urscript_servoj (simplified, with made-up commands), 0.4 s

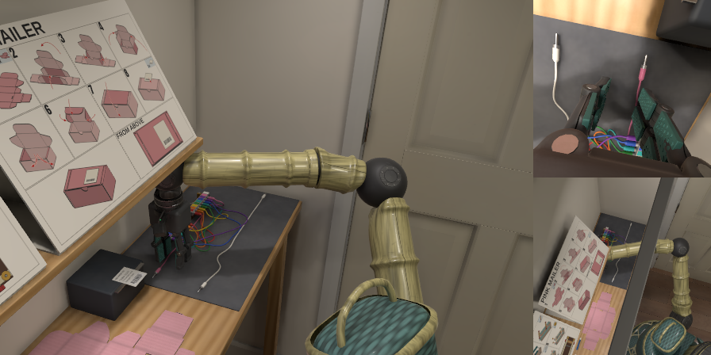R joints 143 28 63 94 -47 -93 -56, 669 -71 33, 2 -5 -100, 94 35 0, 44. Torso joints 98. Base. Camera -118 454 763, 60 -64 -48, -70 -71 6
servoj([2.4930, 0.4918, 1.1061, 1.6395, -0.8265, -1.6168, -0.9695])
rq_move(155)
set_torso([0.098])
set_base([0.000, 0.000, 0.0000])

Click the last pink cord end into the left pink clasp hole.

servoj([2.4701, 0.4814, 1.1347, 1.6246, -0.8413, -1.6218, -1.0983])
rq_move(173)
set_base([0.000, 0.000, 0.0001])
